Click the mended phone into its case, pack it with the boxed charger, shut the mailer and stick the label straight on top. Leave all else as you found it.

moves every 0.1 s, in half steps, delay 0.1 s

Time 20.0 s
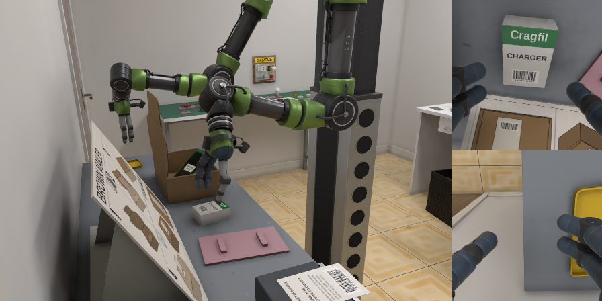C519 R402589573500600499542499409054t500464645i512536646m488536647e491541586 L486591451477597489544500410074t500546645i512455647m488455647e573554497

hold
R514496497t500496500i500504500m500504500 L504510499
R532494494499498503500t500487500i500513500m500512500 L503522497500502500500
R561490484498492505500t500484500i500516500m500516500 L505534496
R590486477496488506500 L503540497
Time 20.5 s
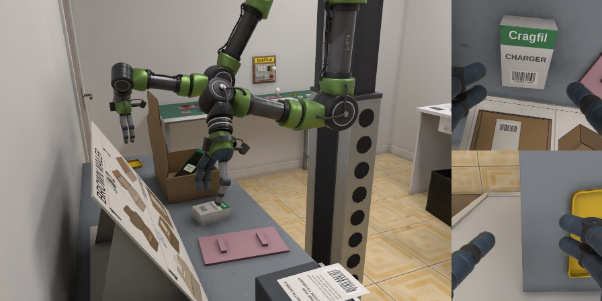C519 R404588572500600499542499409063t500459646i512540647m488540647e492542586 L486592451477597489544500410074t500546645i512455647m488455647e573554497

R621482469495486509500 L504542499
R640480463495484509500 L502540499t500496500i500504500m500504500
R652478461495482509500 L502536499t500488500i500512500m500512500
R652478461495480509500 L500528500t500488500i500512500m500512500
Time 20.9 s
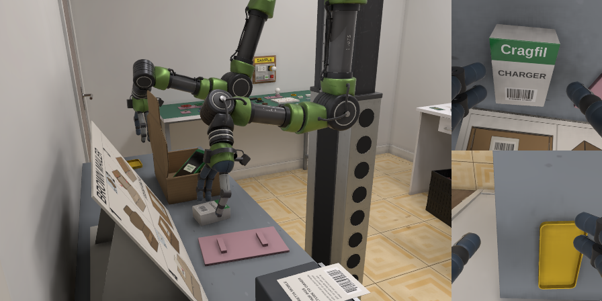C519 R422586567495600496549499413087t500447646i512552646m488552647e510549589 L486599451477597489543500410073t500546645i512456647m488456647e574554498

R641480465495482509500 L501518502501500502500t500488500i500512500m500512500
R621482469494484507500 L501508502t500497500i500502500m500502500
R590486477495490504500 Lt500489497i500508498m500508498
R561492484497492503500 Lt500480495i500514497m500514497
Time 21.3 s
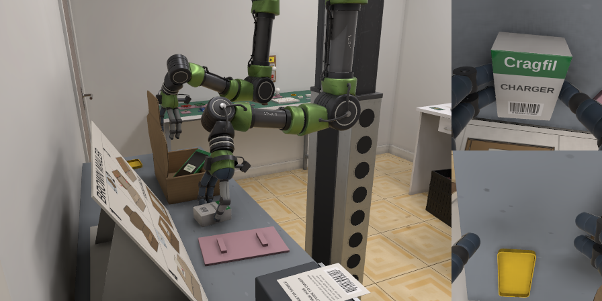C519 R446582561490599493558500419087t500447646i512552646m488552647e530553597 L486603450476597489543500410052t500535646i512466647m488466647e574554498

R531496492 Lt500476493i500518496m500518496
hold
Lt500476493i500520496m500520496
R503500501
